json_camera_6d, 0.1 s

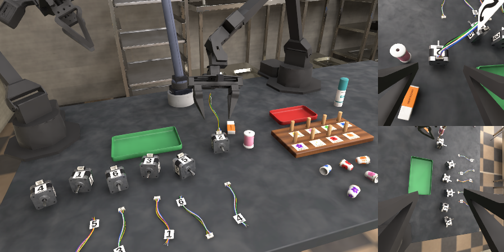R -219 -175 569, 51 80 31, 31 16 -94, 66. L 74 -31 716, 3 99 -13, -100 2 -10, 66. Camera 419, -6 -86 -50
{"right": {"position": [-0.219, -0.175, 0.569], "rotation": [0.800, -0.577, 0.166, 0.309, 0.158, -0.938], "gripper": 0.066}, "left": {"position": [0.074, -0.031, 0.716], "rotation": [0.095, -0.130, -0.987, -0.995, 0.019, -0.098], "gripper": 0.066}}

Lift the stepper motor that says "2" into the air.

{"right": {"position": [-0.218, -0.175, 0.570], "rotation": [0.799, -0.577, 0.167, 0.310, 0.158, -0.938], "gripper": 0.066}, "left": {"position": [0.074, -0.023, 0.717], "rotation": [0.101, -0.134, -0.986, -0.993, 0.041, -0.108], "gripper": 0.066}}
